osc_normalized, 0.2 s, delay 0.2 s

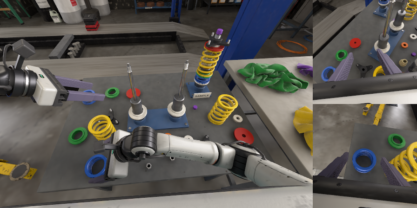R 266 202 792, 0 71 -71, 100 0 0, 99. L 468 198 956, 49 -52 -70, -73 -69 0, 72. Base. Head -3 52. Camera 145 -4 1281, 61 -4 -79, -6 -100 0

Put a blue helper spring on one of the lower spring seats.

[0.000, 0.019, -0.042, 0.000, 0.000, 0.000, -0.54, 0.000, 0.000, 0.000, 0.000, 0.000, 0.000, -0.12, 0.000, 0.000, 0.000, 0.000, 0.000]
